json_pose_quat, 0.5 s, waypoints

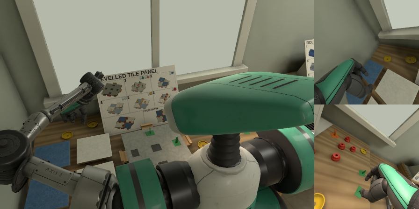R 425 -423 90, 0 0 -100, 95 -31 0, 14, tips 15 26 124, 15 67 125, 7 43 74, -10 40 66, -21 39 59. L 507 340 218, 1 1 -100, -47 -88 -1, 15, tips 15 -26 124, 15 -68 125, 6 -44 74, -10 -40 66, -21 -39 59. Base. Camera -228 250 798, 76 -25 -60, -32 -95 0
{"right": {"position": [0.425, -0.423, 0.090], "rotation": [0.001, -0.810, -0.587, -0.002], "gripper": 0.014, "thumb": [0.015, 0.026, 0.124], "index": [0.015, 0.067, 0.125], "middle": [0.007, 0.043, 0.074], "ring": [-0.010, 0.040, 0.066], "little": [-0.021, 0.039, 0.059]}, "left": {"position": [0.507, 0.340, 0.218], "rotation": [0.004, -0.970, 0.242, -0.004], "gripper": 0.015, "thumb": [0.015, -0.026, 0.124], "index": [0.015, -0.068, 0.125], "middle": [0.006, -0.044, 0.074], "ring": [-0.010, -0.040, 0.066], "little": [-0.021, -0.039, 0.059]}, "base": [0.000, 0.000, 0.000]}

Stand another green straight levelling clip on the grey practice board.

{"right": {"position": [0.416, -0.446, 0.076], "rotation": [-0.002, -0.834, -0.551, -0.001], "thumb": [0.015, 0.025, 0.124], "index": [0.015, 0.068, 0.126], "middle": [0.006, 0.042, 0.073]}, "left": {"position": [0.507, 0.340, 0.217], "rotation": [0.004, -0.971, 0.240, -0.003]}}
